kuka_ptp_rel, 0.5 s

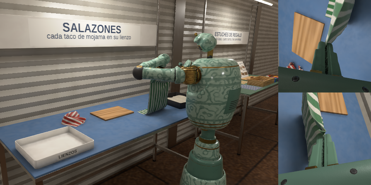R joints 35 -6 1 128 155 160 42, 445 -81 285, 39 71 -59, 83 1 56, 2. L joints 94 44 -72 131 116 -127 39, 431 163 299, 50 2 -87, -87 -2 -50, 2. Torso joints 403. Base. Camera -795 1474 643, 70 -67 -24, -69 -73 2

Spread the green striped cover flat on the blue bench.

R: PTP_REL {A1 -8.31, A2 2.14, A3 -1.30, A4 7.53, A5 2.15, A6 0.68, A7 3.26}
R: GRIP(0.3)
L: PTP_REL {A1 -0.15, A2 0.69, A3 -3.78, A4 5.11, A5 3.88, A6 1.35, A7 5.42}
L: GRIP(0.0)
